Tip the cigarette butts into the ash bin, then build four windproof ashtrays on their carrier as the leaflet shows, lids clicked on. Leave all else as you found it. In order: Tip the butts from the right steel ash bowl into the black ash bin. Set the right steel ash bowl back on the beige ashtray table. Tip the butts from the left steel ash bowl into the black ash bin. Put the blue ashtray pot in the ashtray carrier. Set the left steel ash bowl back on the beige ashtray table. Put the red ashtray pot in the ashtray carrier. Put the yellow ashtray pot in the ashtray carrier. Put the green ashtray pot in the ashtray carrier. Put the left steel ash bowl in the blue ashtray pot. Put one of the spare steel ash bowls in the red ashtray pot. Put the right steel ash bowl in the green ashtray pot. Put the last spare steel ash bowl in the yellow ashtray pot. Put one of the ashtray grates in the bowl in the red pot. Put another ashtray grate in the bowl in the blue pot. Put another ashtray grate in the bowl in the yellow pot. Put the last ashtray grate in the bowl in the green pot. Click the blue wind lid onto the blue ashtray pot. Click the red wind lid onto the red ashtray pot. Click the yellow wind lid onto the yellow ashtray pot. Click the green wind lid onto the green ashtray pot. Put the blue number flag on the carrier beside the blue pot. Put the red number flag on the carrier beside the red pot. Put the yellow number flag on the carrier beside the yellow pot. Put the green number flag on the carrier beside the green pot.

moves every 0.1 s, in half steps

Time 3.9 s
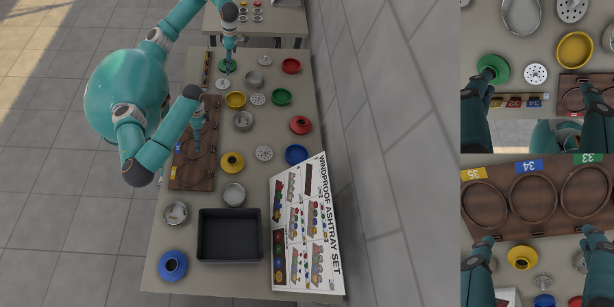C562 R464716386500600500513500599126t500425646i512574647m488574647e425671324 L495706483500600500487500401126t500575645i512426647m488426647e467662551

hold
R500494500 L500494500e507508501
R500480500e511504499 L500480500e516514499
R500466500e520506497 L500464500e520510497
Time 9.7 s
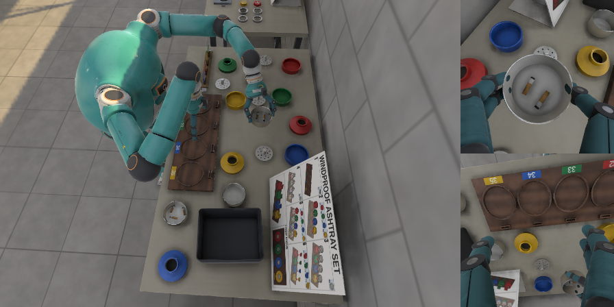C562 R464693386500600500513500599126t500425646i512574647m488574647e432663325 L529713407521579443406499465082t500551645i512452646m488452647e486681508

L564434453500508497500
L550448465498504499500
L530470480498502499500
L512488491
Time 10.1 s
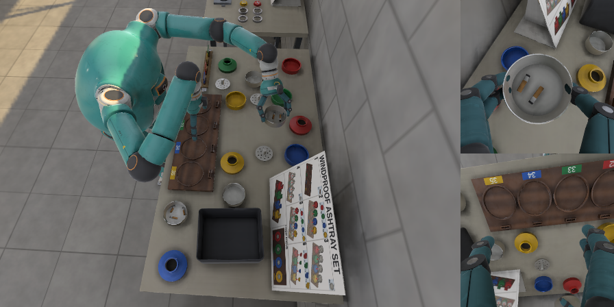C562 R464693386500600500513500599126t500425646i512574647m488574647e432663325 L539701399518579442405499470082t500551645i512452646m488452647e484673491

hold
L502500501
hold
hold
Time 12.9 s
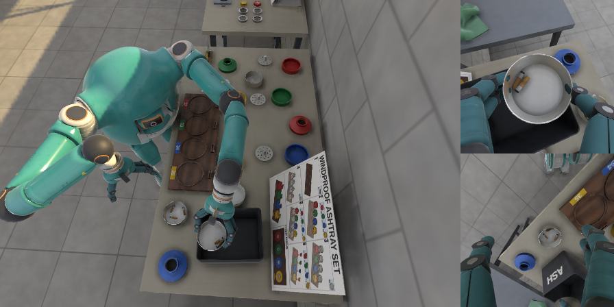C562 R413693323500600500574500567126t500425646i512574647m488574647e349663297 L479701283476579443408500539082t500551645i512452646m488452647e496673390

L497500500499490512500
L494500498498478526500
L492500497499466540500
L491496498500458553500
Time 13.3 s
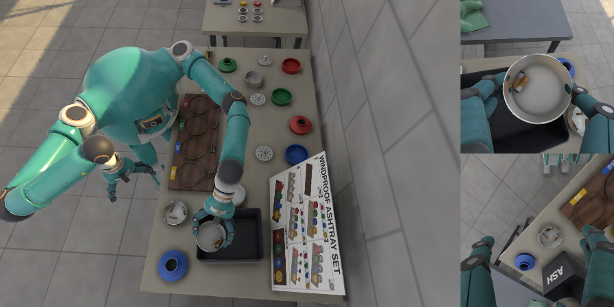C562 R413693323500600500574500567126t500425646i512574647m488574647e349663297 L478701283472574439404483524082t500551645i512452646m488452647e499676391

L493494499502456560500
L500490500504458564500
L503486502505460565500
L509486505507464566500
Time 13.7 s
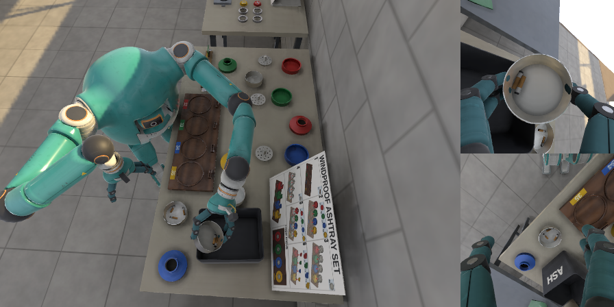C562 R413693323500600500574500567126t500425646i512574647m488574647e349663297 L477699283461559430420440493082t500551645i512452646m488452647e504683396

L514488505510468569500
L519492505513470568500
L524494506515472569500
L524498508516476571500
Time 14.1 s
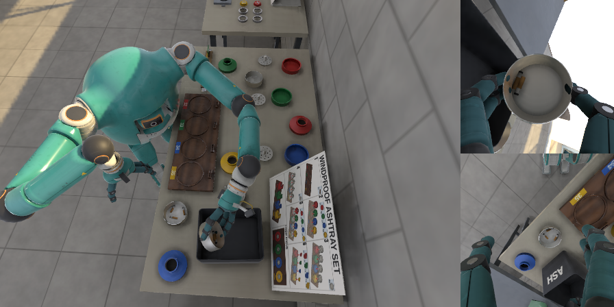C562 R413693323500600500574500567126t500425646i512574647m488574647e349663297 L481696284451543424465411472082t500551645i512452646m488452647e507691401

L524500508516480571500
L524500506519482570500
L524498506521486572500
L522494507523490571500
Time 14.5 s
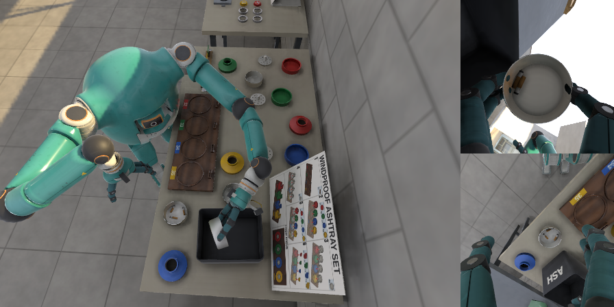C562 R413693323500600500574500567126t500425646i512574647m488574647e349663297 L486696285443525422520412457082t500551645i512452646m488452647e508698403

L521490509523494571500
L521486509525496572500
L517482511527500569500
L514478511527504569500
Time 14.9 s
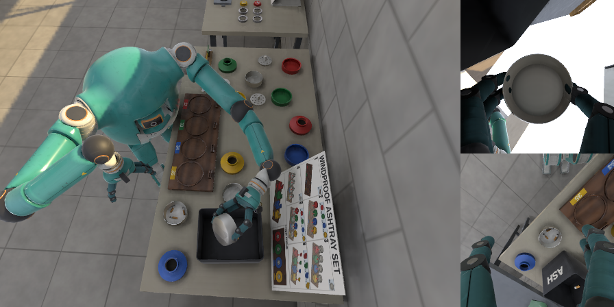C562 R413693323500600500574500567126t500425646i512574647m488574647e349663297 L490692287436507423562445443082t500551645i512452646m488452647e506701403

L511476511527506569500
L507474511528508565500
L505476509524508551500
L504484505516508535500
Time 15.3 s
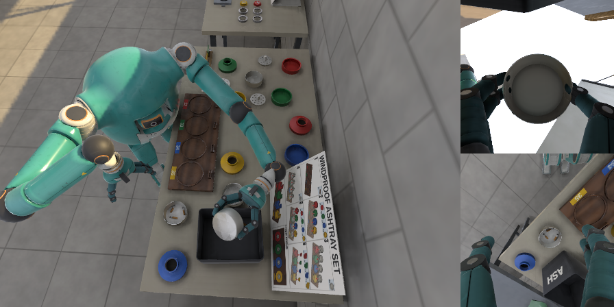C562 R413693323500600500574500567126t500425646i512574647m488574647e349663297 L492687289433492427574487434082t500551645i512452646m488452647e505702402

L502492504508504519500
hold
hold
hold
hold
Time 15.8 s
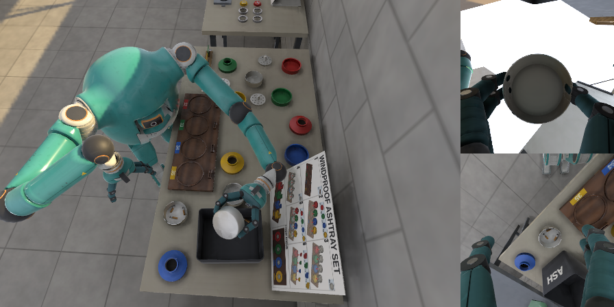C562 R413693323500600500574500567126t500425646i512574647m488574647e349663297 L492685290432488428573500431082t500551645i512452646m488452647e505702402

R517524491509506507500t500508500i500492500m500492500e512500497 L503508520492498484500
R537552481519510517500t500508502i500497501m500497501e532502494 L504518544484496465500
R560580471533516526500t500515504i500489503m500489503e559510492 L509528567476494449500
R575598462541522529500t500502499i500497499m500497499e583534491 L511532584471496437500
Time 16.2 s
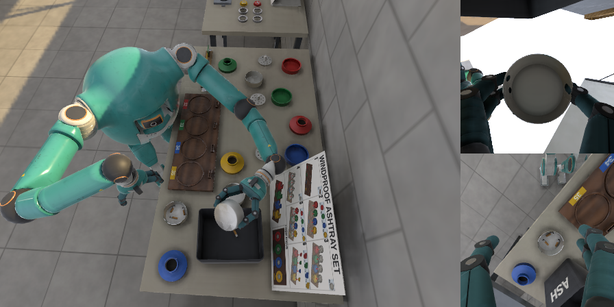C562 R418700321491599511577500563120t500432647i512569647m488569647e356664296 L493688297432494427573481434082t500551645i512452646m488452647e511707412

R576604460542522530500i500498499m500498499e595542495 L509534590468498430500
R571602464542520527500t500497497i500501498m500501498e596536503 L507532589468502430500
R560586468535518520500t500501499i500499499m500499499e587534509 L506534593469506428500
R547568476529514515500t500512503i500490502m500490502 L508536597469510423500
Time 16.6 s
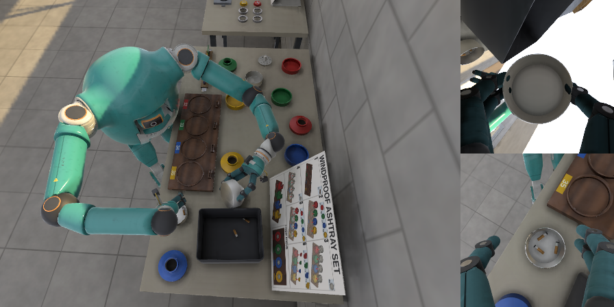C562 R435724312474584547587500548113t500435646i512565647m488565647e377673297 L495697319436514425545428447082t500551645i512452646m488452647e520711434

R528542486518508509500t500499500i500500499m500500499 L508538600470514421500
Rt500506501i500495501m500495501 L508538600470518421500
R500502500t500495498i500503499m500503499 L507538602470524424500
L507540602473528424500
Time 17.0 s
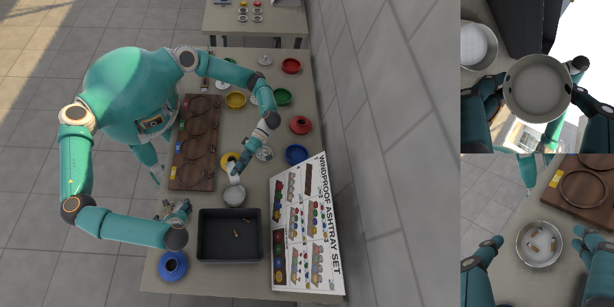C562 R439729311472579555589500545104t500440647i512560647m488560647e383678298 L498706341441534427488407466082t500551645i512452646m488452647e523711455

Rt500496499 L508540600475530425500
L508540600476534426500
L510540601479538426500
L508540600481542427500e488484581
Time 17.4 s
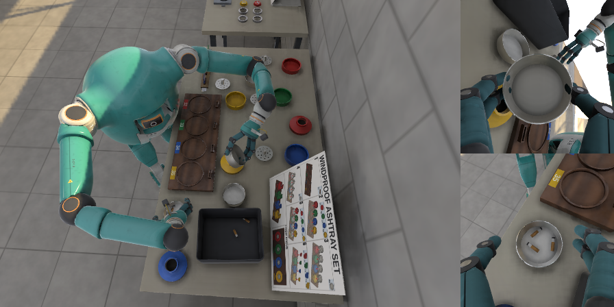C562 R439729311472579555589500545110t500436646i512563647m488563647e383678298 L500716364450553432432427492082t500551645i512452646m488452647e523707475

L508540600483548431500
L508540600484550432500
L510538599487552435500
R500500500 L508538597491554440500
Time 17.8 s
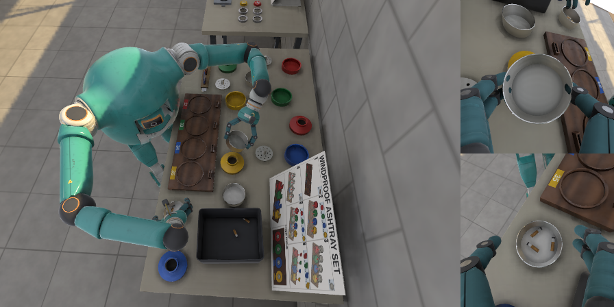C562 R439729311472579555589500545110t500436646i512563647m488563647e383678298 L502726386460570441409472529082t500551645i512452646m488452647e518702493

L506532580492548451500
L506526561495536464500
L504514534499522479500
L501504511
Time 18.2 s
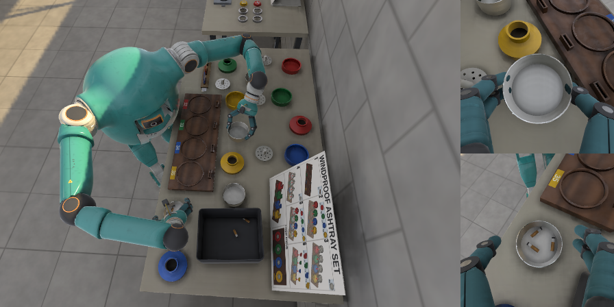C562 R439729311472579555589500545110t500436646i512563647m488563647e383678298 L503731400466579448416500555082t500551645i512452646m488452647e512701503

L502500501
hold
hold
R502514501 L500516500
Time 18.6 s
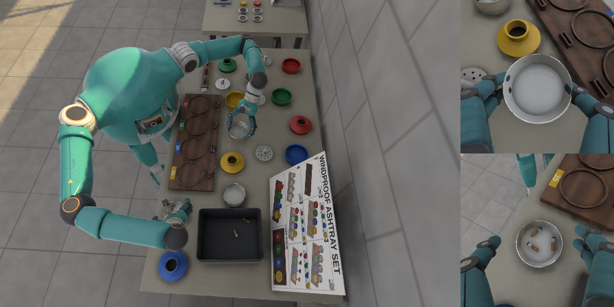C562 R439729311472579555589500545110t500436646i512563647m488563647e383678298 L503731400466579449417500555082t500551645i512452646m488452647e513700503

R503532500t500503500i500499500m500499500 L498536499
R503544500t500511500i500491500m500491500 L498544499
R503548500t500512500i500489500m500489500 L498540499
R502544501t500510500i500489500m500489500 L500532500
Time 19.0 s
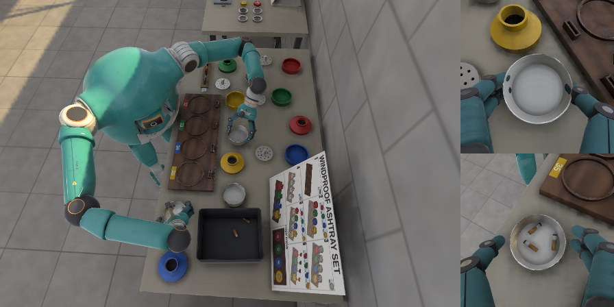C562 R440738311472579555589500545095t500444646i512556647m488556647e384683298 L503740400466579449417500555082t500551645i512452646m488452647e511705503

R500536500i500489500m500489500 L500522500
R500524500t500493500i500489500m500489500 L500512500
Rt500501501i500495500m500496500 L500504500501500498500t500464495i500530495
Rt500519500i500489500m500489500
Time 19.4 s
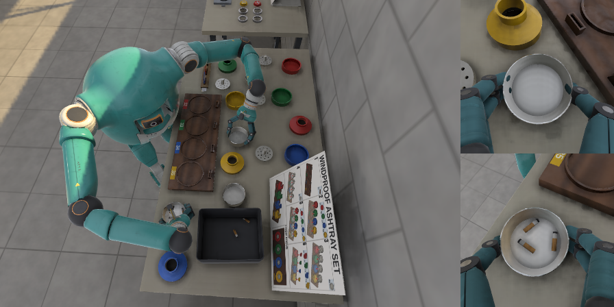C562 R440743311472579555589500545087t500442646i512547647m488546647e385685299 L503743400467579448417501555082t500551645i512452646m488452647e510706504

Rt500537497i500482499m500482499
Rt500536496i500479498m500479498
Rt500538493i500471496m500471496
hold
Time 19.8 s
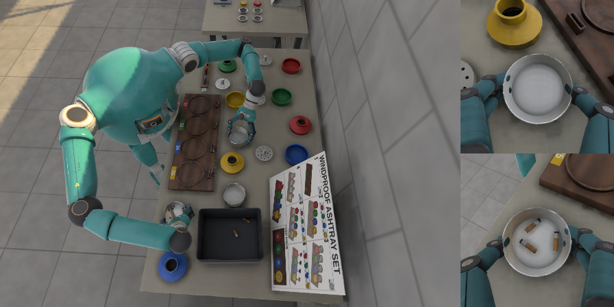C562 R440743311472579555589500545082t500449646i512548647m488548647e385685299 L503743400467579448417501555082t500551645i512452646m488452647e511706504

Ri500470496
Rt500536494e502492501 Lt500468496i500527496m500527496
R502484494500504500500 Lt500485500i500512500m500513500
R503460487500510500500 Lt500501500i500499500m500499500
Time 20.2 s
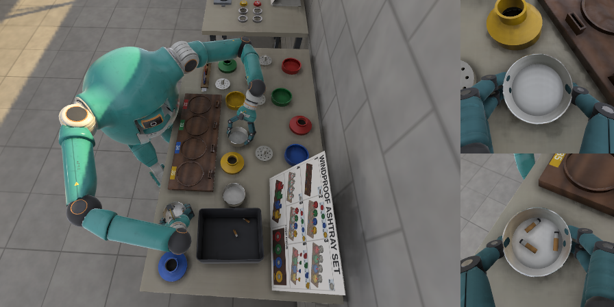C562 R440741310474579556590500543082t500449645i512548647m488548647e385684299 L503743400467579448417501555083t500552645i512452646m488452647e510705504

R507438462500526500500 L500502500t500502500i500498500m500498500
R511426430500546500500 Lt500502500i500497500m500497500
R514426407500560500500 L500498500t500503500i500497500m500497500
R514428397500566500500 L500494500t500508500i500491500m500490500
